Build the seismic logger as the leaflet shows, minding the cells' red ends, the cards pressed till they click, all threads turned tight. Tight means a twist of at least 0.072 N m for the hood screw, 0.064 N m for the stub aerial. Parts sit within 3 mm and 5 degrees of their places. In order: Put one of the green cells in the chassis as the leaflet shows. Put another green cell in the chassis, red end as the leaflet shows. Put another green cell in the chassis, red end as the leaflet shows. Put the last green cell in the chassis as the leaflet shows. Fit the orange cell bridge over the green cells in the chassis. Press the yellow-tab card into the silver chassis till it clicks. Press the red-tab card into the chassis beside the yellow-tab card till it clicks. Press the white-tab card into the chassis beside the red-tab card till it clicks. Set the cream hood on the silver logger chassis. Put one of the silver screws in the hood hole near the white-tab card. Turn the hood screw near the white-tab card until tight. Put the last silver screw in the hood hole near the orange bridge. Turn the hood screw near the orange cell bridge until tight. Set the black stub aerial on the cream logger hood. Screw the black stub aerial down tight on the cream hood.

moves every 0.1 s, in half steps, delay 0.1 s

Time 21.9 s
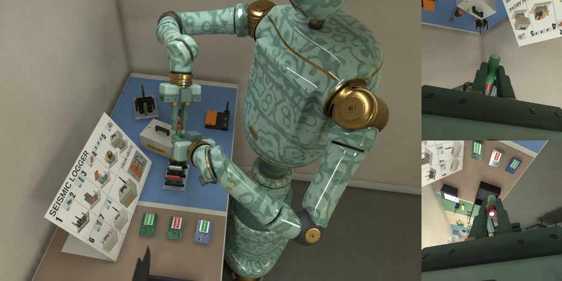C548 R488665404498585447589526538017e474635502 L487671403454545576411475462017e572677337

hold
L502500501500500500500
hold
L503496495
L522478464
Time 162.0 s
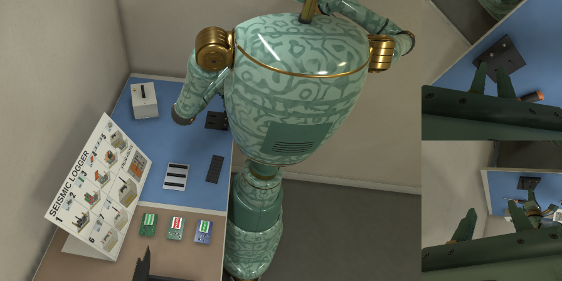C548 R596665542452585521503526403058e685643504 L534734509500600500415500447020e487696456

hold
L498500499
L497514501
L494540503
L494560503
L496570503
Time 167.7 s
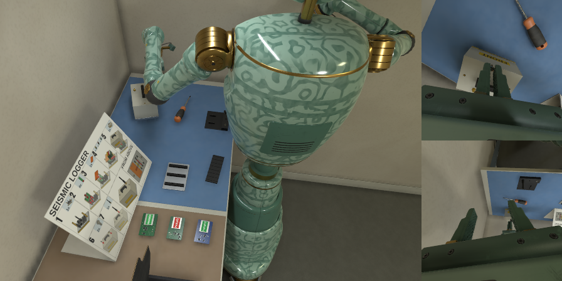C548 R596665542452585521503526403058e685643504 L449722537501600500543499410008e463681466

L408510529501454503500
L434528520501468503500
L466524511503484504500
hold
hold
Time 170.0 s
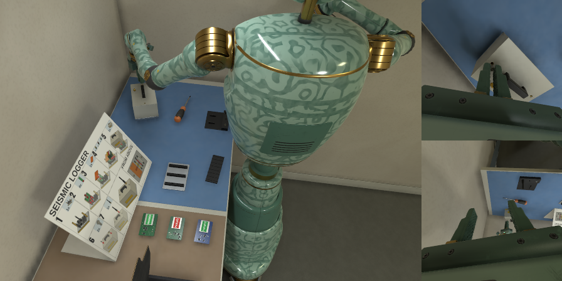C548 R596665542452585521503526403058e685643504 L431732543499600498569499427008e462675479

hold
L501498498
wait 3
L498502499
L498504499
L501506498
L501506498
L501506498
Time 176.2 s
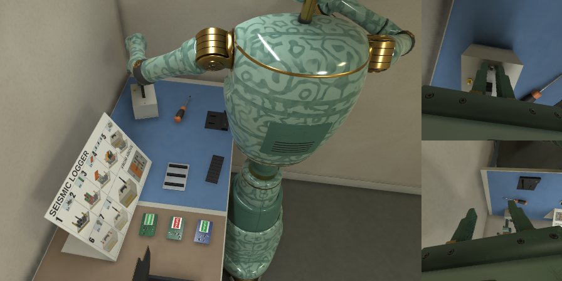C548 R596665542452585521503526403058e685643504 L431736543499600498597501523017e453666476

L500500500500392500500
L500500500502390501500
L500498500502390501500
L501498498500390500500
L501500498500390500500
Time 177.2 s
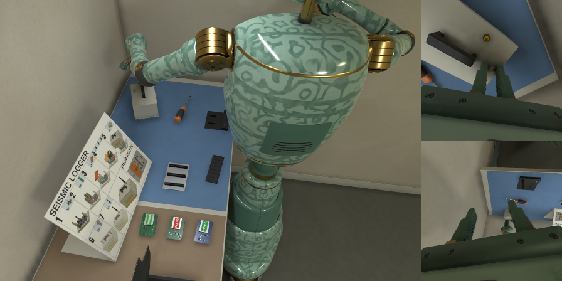C548 R596665542452585521503526403058e685643504 L431736543498600498434500575017e454668476

L498500499502390501500
L501500498500390500500
L500498500500390500500
L500498500502390501500
L500500500502392501500
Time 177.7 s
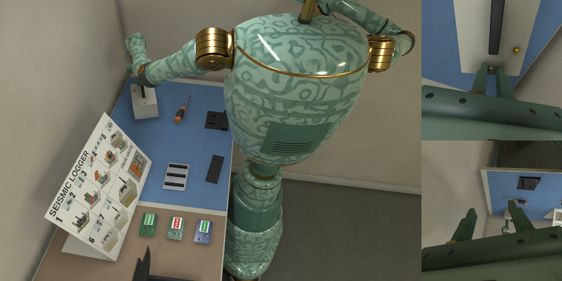C548 R596665542452585521503526403058e685643504 L431736543499600498402498481017e456670477

L500500500502390501500
L500498500502390501500
L501498498501390498500
L501500498501390498500
L500500500502390501500
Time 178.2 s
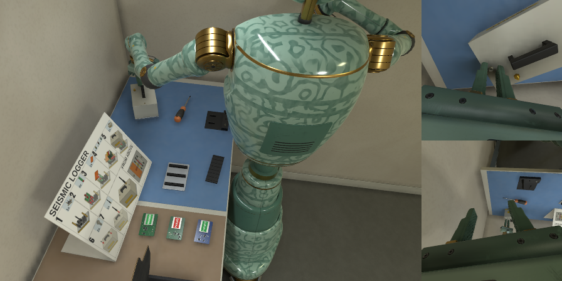C548 R596665542452585521503526403058e685643504 L431736543499600498467498406017e458672478

L500500500502390501500
L500500500502390501500
L501498498500390500500
L501498498500398500500
L500500500502436501500
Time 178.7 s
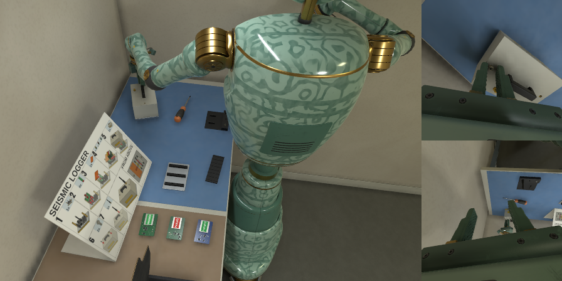C548 R596665542452585521503526403058e685643504 L431736543499600498564499424017e461675479

hold
L500498500500496500500
hold
hold
L501500498500502500484
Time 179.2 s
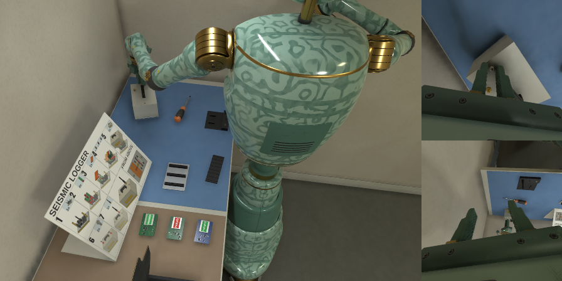C548 R596665542452585521503526403058e685643504 L431736543499600498578500438017e462675479

hold
hold
hold
L500500500500508500500
L500500500500546500500
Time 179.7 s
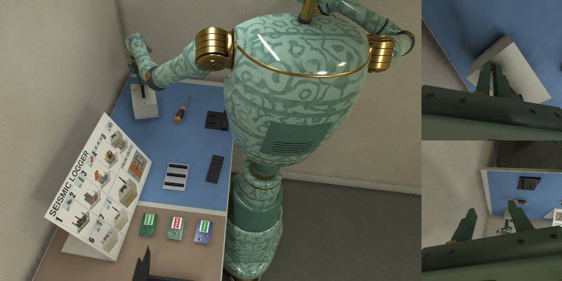C548 R596665542452585521503526403058e685643504 L431736543499600498577500436008e462675479

L501500498500586500500
L501500498498606499500
L501500498497610501500
L501500498497610501500
L501500498498608499500
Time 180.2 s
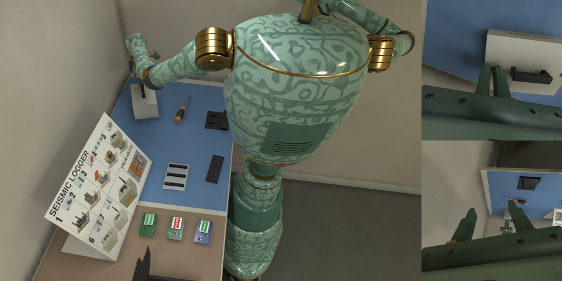C548 R596665542452585521503526403058e685643504 L431736543498600499503499400008e460674478

L501500498498610499500
L501498498498610499500
L501498498498610499500
L501498498497610501500
L502498497497608501500
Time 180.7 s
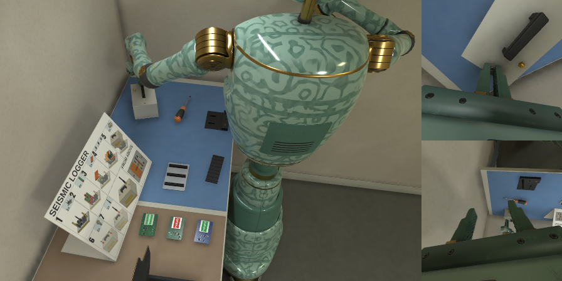C548 R596665542452585521503526403058e685643504 L431736543499600499415499447008e458671477

L502498497498608499500
L502498497498610499500
L501498498500610500500
L499498497499610502500
L499498497497610501500
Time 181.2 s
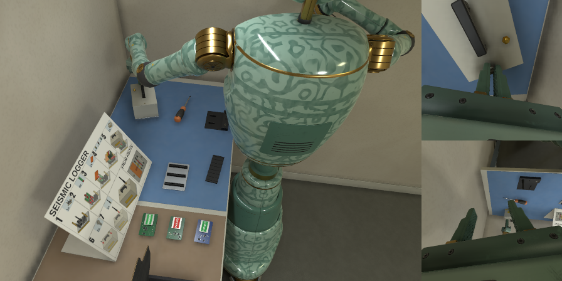C548 R596665542452585521503526403058e685643504 L431736543499600499411500546008e456670477

L499498497497610501500
L499498497500610500500
L499498497500610500500
L499498497497610501500
L499498497497610501500
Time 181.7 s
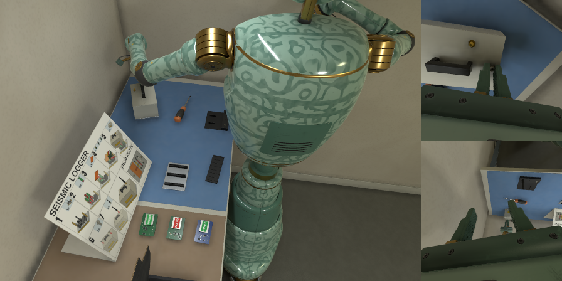C548 R596665542452585521503526403058e685643504 L431737543499600499495501600008e454668476

L499498497500610500500
L499498497500610500500
L501498498499610502500
L501498498497610501500
L501498498498602499510
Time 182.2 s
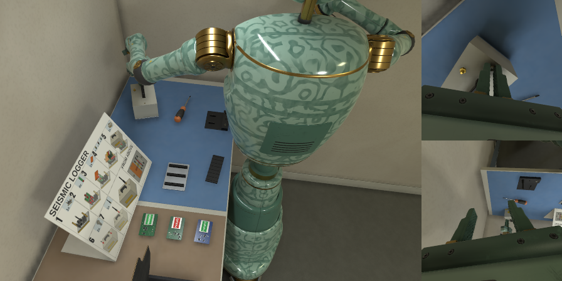C548 R596665542452585521503526403058e685643504 L431737543498600499584502554008e453667476

L501498498500564500508
L501498498500522500500
hold
L499500502500492500500
L499500502500454500500
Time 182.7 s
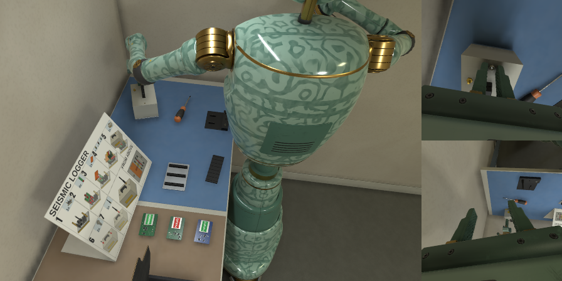C548 R596665542452585521503526403058e685643504 L431736543499600498598502519016e453666476

L500500500500412500500
L501498498502394501500
L501498498502390501500
L498498499502390501500
L500500500500390500500
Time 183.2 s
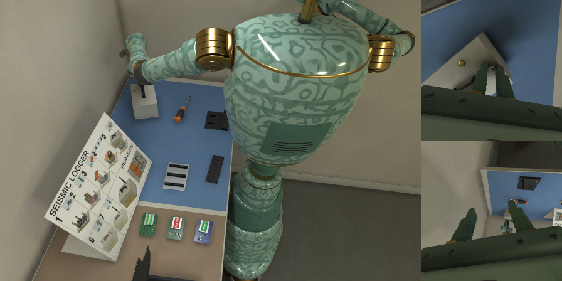C548 R596665542452585521503526403058e685643504 L431736543499600498550502587016e453667476

L501500498501390498500
L500498500502390501500
L500498500502390501500
L503500499500390500500
L501500498500388500500
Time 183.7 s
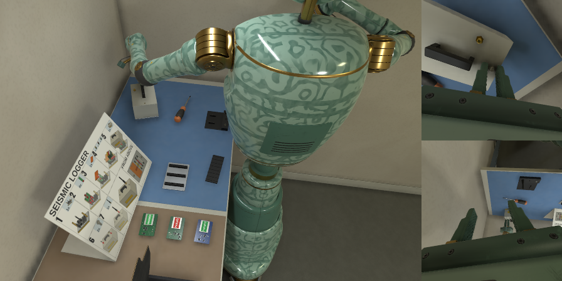C548 R596665542452585521503526403058e685643504 L431736543499600498450501587016e454668476

L500500500502390501500e511510501
L500500500502390501500
L501500498501390498500
L498498499500390500500
L500498500500388500500
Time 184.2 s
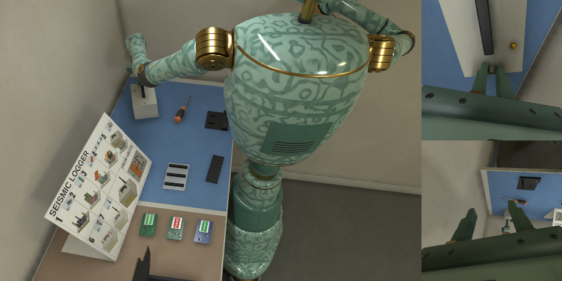C548 R596665542452585521503526403058e685643504 L431737543499600498400499500016e456670477

L502498501502390501500
L501500498502390501500
L499500497502390501500
L500500500503390499500
L500500500501390498500
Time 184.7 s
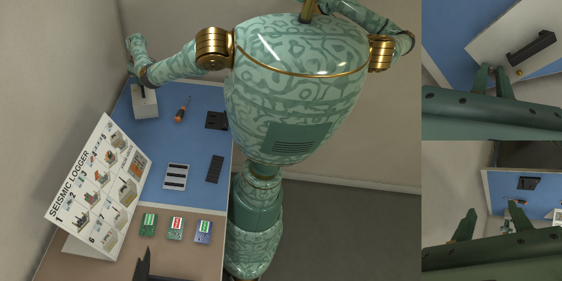C548 R596665542452585521503526403058e685643504 L431737543499600498450498413016e458672477

L500498500500390500500
L500498500502390501500
L501500498502390501500
L499500497500390500500
L500498500500398500500
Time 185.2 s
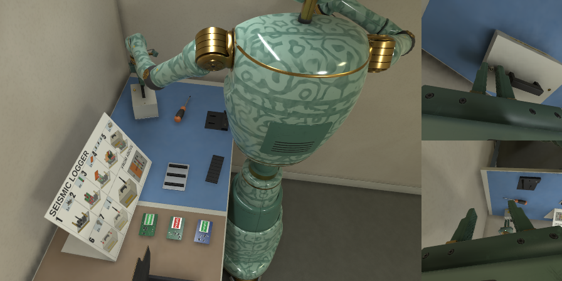C548 R596665542452585521503526403058e685643504 L431737543499600498550499413016e461674478

L500498500502436501500
L500500500502478501500
hold
hold
L500498500500500500484
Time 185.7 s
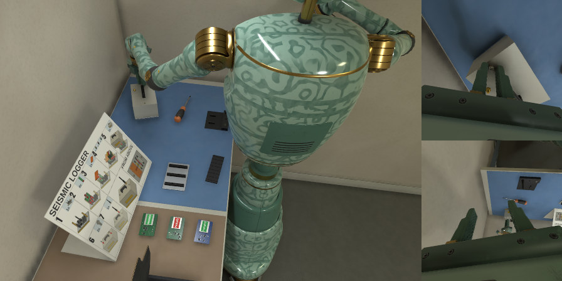C548 R596665542452585521503526403058e685643504 L431737543499600499579500439016e463675479

hold
hold
hold
L501498498500508500500
L501498498500548500500
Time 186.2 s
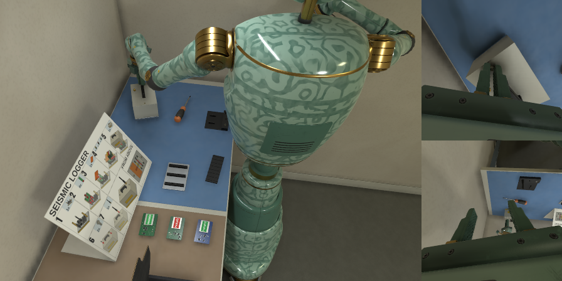C548 R596665542452585521503526403058e685643504 L431737543499600499579500438008e463675479

L501498498498588499500
L501498498498604499500
L501498498497610501500
L501498498497610501500
L501498498498610499500
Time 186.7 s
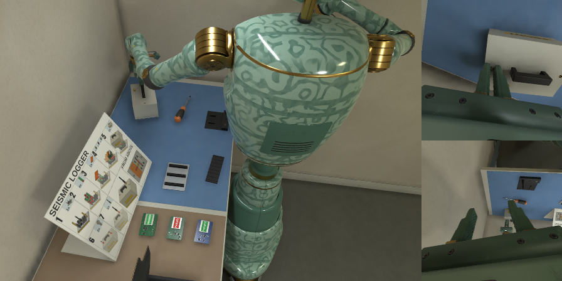C548 R596665542452585521503526403058e685643504 L431737543499600498505498400008e460673478

L501498498498610499500
L501498498498610499500
L501498498498610499500
L502498497498610499500
L502498497497610501500
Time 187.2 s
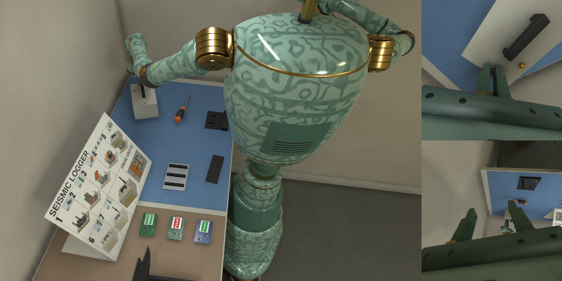C548 R596665542452585521503526403058e685643504 L431737543499600499416498446008e458671478

L502498497497610501500
L502498497498610499500
L501498498498610499500
L501498498498610499500
L501498498500610500500
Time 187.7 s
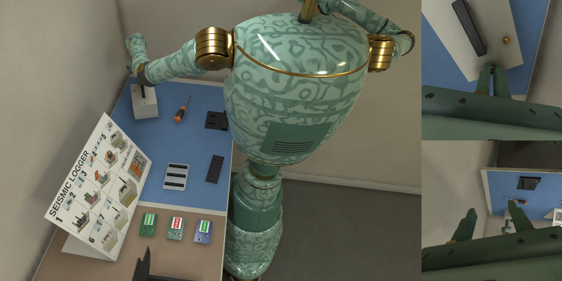C548 R596665542452585521503526403058e685643504 L431737543499600498411500545008e456669477

L499498497500610500500
L499498497499610502500
L499498497499610502500
L501498498497610501500
L501498498498610499500
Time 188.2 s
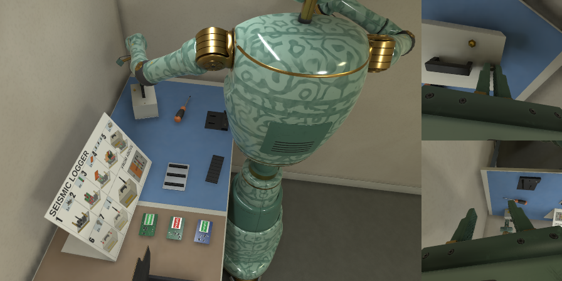C548 R596665542452585521503526403058e685643504 L431737543499600499494501600008e454668477

L501498498498610499500
L501498498500610500500
L501498498500612500500
L501498498500610500500
L501498498498602499510
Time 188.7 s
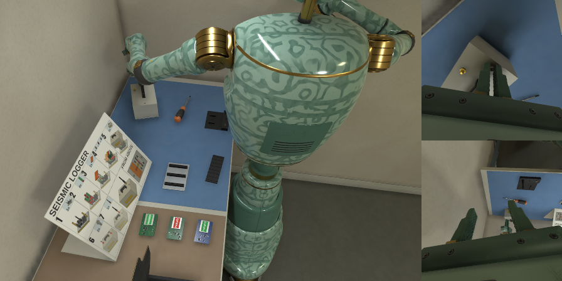C548 R596665542452585521503526403058e685643504 L431737543499600499584502554008e453667476

L501498498498564499508
L500498500500514500500
L500500500502456501500
L500500500502412501500
L500500500500394500500
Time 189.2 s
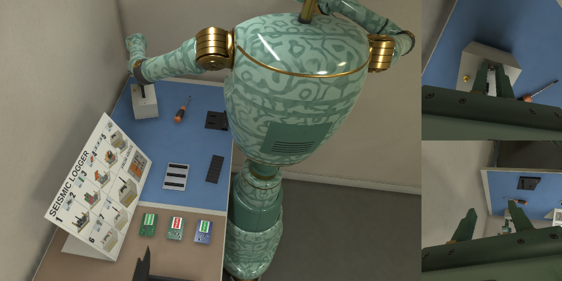C548 R596665542452585521503526403058e685643504 L431737543499600499591502542016e453666476

L500498500500390500500
L500498500500388500500
L501500498500390500500
L501500498502390501500
L501500498502390501500
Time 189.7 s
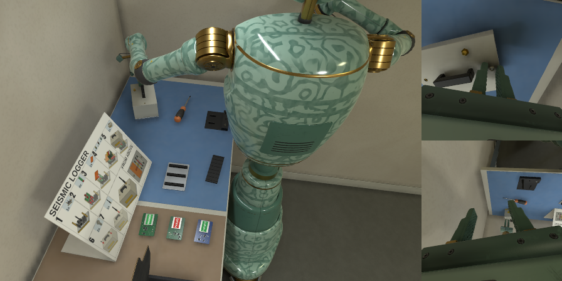C548 R596665542452585521503526403058e685643504 L431737543499600498510502599016e454667477

L500498500500390500500
L500498500500390500500
L500498500502390501500
L501500498502390501500
L501500498500390500500
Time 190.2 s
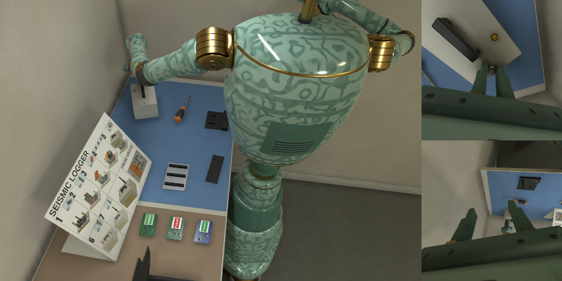C548 R596665542452585521503526403058e685643504 L431736543499600498419500559016e455668477

L500500500500390500500e510510503
L500498500502390501500
L501500498502390501500
L498498499503390499500
L500498500503390499500
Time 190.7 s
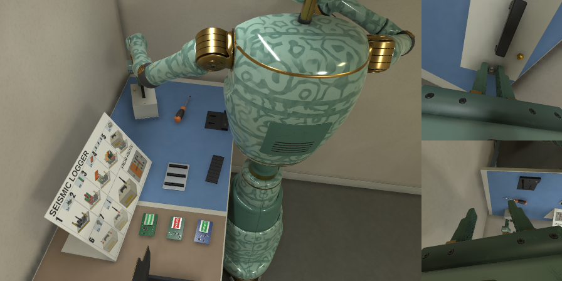C548 R596665542452585521503526403058e685643505 L431737543498600498409498459016e456671477

L500500500500390500500
L500500500500390500500
L500498500502390501500
L501500498502390501500
L501500498503390499500
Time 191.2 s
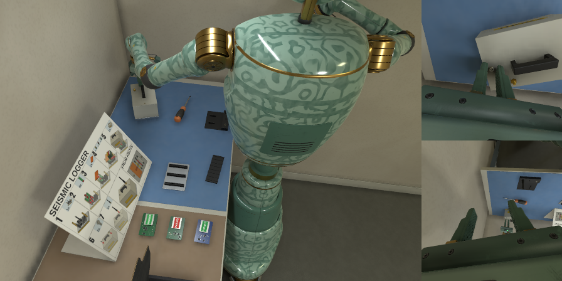C548 R596665542452585521503526403058e685643505 L431737543499600498490498400016e458672478

L500498500501390498500
L500498500500390500500
L500500500502398501500
L500500500502436501500
L501500498500478500500
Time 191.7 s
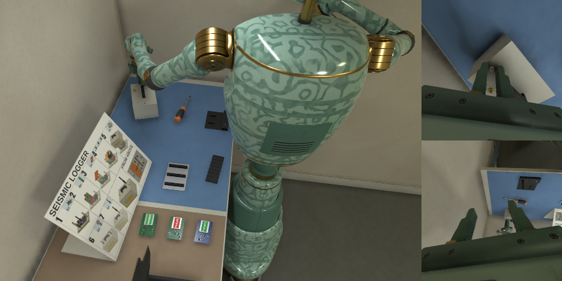C548 R596665542452585521503526403058e685643505 L431737543499600499577500436016e461675479

hold
hold
L500498500500500500484
hold
hold
hold
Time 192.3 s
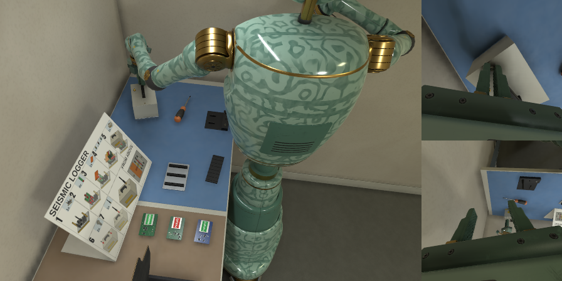C548 R596665542452585521503526403058e685643505 L431737543499600498580500440008e462675479

L498500499500508500500
L498500499499548502500
L500500500499588502500
L500500500498606499500
L500500500498610499500
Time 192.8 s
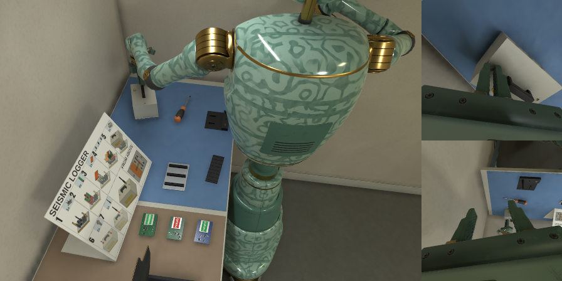C548 R596665542452585521503526403058e685643505 L431737543498600498554499416008e461674478

L500498500500610500500
L501498498500610500500
L501498498498610499500
L501500498497610501500
L501500498499612502500
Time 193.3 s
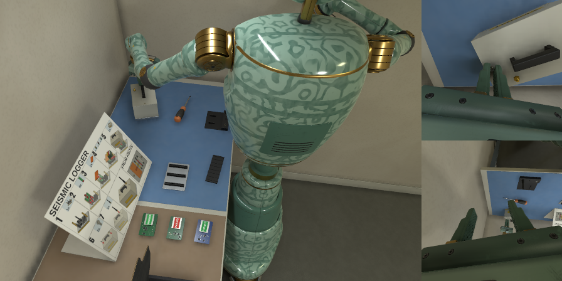C548 R596665542452585521503526403058e685643505 L431737543499600499455498411008e458672477

L501498498498612499500
L499498497498610499500
L499498497497610501500
L499498497499610502500
L499498497499610502500
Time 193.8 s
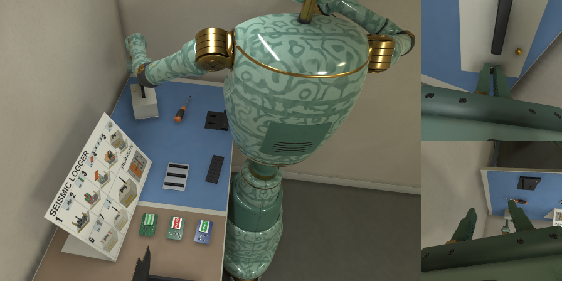C548 R596665542452585521503526403058e685643505 L431737543499600498400499495008e456670477

L499498497497610501500
L499498497497610501500
L499498497498610499500
L499498497498612499500
L499498497500610500500
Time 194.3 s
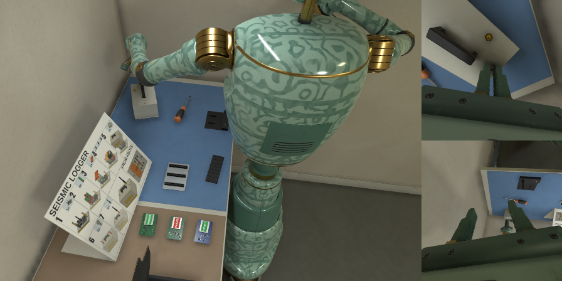C548 R596665542452585521503526403058e685643505 L431737543499600498445501584008e455668477

L499498497500608500500
L499498497499610502500
L498498499499610502500
L498498499497610501500
L498498499498610499500
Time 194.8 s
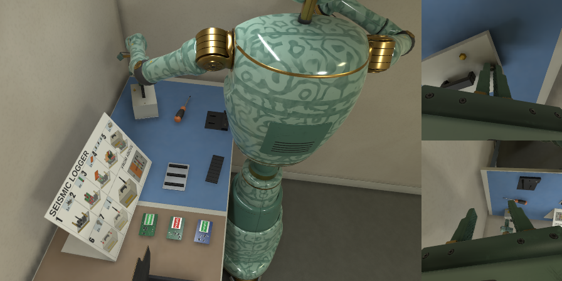C548 R596665542452585521503526403058e685643505 L431737543499600499545502589008e453667476

L498498499500610500500
L498498499500604500510
L498498499500564500508
hold
L503500499500502500500
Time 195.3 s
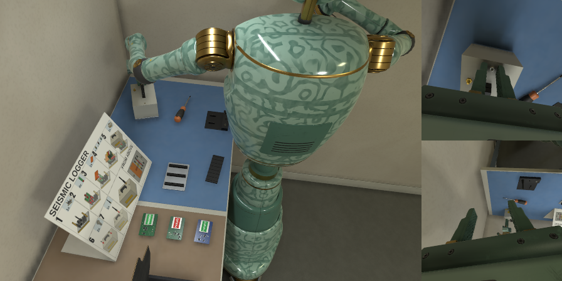C548 R596665542452585521503526403058e685643505 L431737543499600498598501520016e453666477

L503500499500492500500
L501500498500454500500
L500500500502412501500
L500500500502394501500
L500498500500390500500
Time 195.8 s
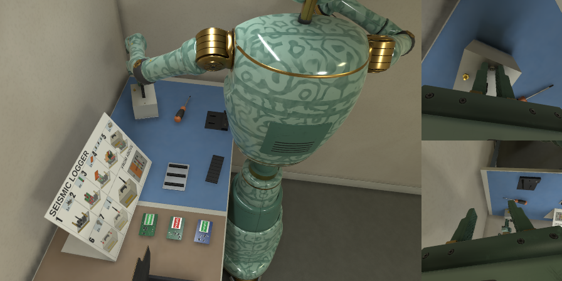C548 R596665542452585521503526403058e685643505 L431737543499600498586502551016e453666477

L500498500500390500500
L500498500502390501500
L501500498502390501500
L501500498500390500500
L500500500500390500500
